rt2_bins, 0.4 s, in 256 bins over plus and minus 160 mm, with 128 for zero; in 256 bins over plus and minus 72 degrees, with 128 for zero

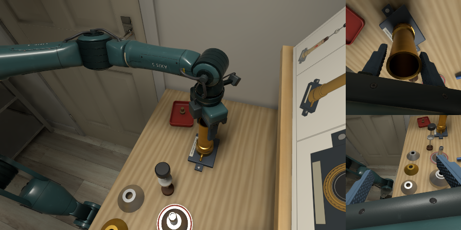R 443 -90 281, -22 88 -41, 97 26 4, 110. L 568 426 133, 1 0 -100, 66 -75 1, 56. Base. Camera 625 95 591, -28 58 -77, 94 35 -7

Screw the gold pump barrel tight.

0 128 128 128 128 128 128 0 128 128 128 128 129 212 126 128 128 128
